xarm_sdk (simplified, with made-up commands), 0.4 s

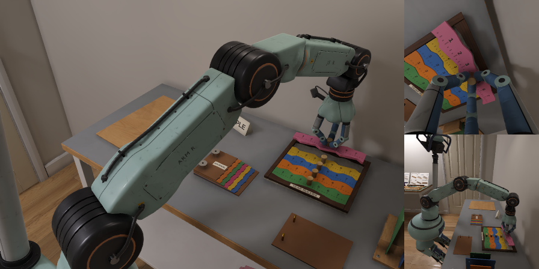R 613 -191 67, 3 -1 -100, 55 -84 3, 8, tips 0 -12 146, 11 6 145, -10 6 146. Base. Camera -214 -358 665, 64 48 -60, 59 -81 -2
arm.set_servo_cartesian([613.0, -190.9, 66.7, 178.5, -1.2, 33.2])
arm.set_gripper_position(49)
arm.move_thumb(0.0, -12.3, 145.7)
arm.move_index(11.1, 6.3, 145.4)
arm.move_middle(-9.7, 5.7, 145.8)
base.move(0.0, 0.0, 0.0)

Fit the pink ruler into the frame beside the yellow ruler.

arm.set_servo_cartesian([614.8, -194.1, 49.4, 178.9, -0.6, 31.8])
arm.set_gripper_position(0)
arm.move_thumb(0.0, 0.5, 139.0)
arm.move_index(-4.8, -2.0, 135.4)
arm.move_middle(8.0, -4.9, 134.2)
